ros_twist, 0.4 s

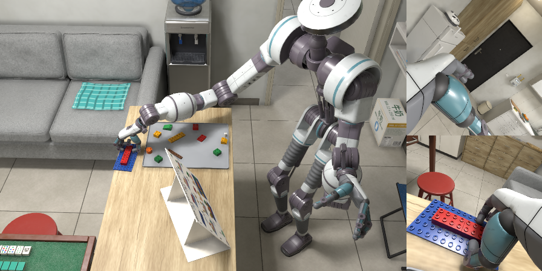R 802 -475 11, 12 15 -98, 77 -64 0, 24, tips 24 27 133, 25 88 135, 9 55 86. L 542 621 525, 96 21 -16, 22 -98 0, 119, tips 21 14 152, 30 -130 154, 6 -130 154. Base. Camera 1315 1076 1616, -39 -62 -68, -85 53 0

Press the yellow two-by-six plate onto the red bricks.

right_twist: {linear: {x: -0.090, y: 0.013, z: 0.067}, angular: {x: -0.05, y: 0.03, z: -0.20}}
right_gripper: {position: 0.024}
right_thumb: {thumb_x: 0.000, thumb_y: -0.003, thumb_z: 0.000}
right_index: {index_x: 0.000, index_y: 0.002, index_z: 0.000}
right_middle: {middle_x: 0.000, middle_y: -0.001, middle_z: 0.010}
left_twist: {linear: {x: 0.000, y: 0.000, z: 0.000}, angular: {x: 0.00, y: 0.00, z: 0.00}}
left_gripper: {position: 0.119}
left_thumb: {thumb_x: 0.000, thumb_y: 0.000, thumb_z: 0.000}
left_index: {index_x: 0.000, index_y: 0.000, index_z: 0.000}
left_middle: {middle_x: 0.000, middle_y: 0.000, middle_z: 0.000}
cmd_vel: {linear: {x: 0.000, y: 0.000}, angular: {z: 0.000}}
